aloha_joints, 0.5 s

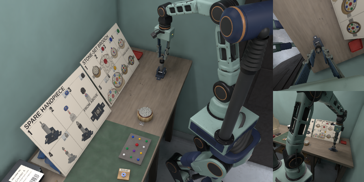R joints 8 15 6 101 -2 64 73, 483 -22 998, 0 0 -100, 96 27 0, 30. Torso joints 286. Camera -383 925 1914, 55 -47 -69, -66 -76 0
[0.134, 0.253, 0.102, 1.771, -0.029, 1.115, 1.273, 0.22, 0.286]

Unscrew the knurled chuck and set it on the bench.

[-0.002, 0.251, -0.060, 1.771, 0.016, 1.114, 2.346, 0.22, 0.286]
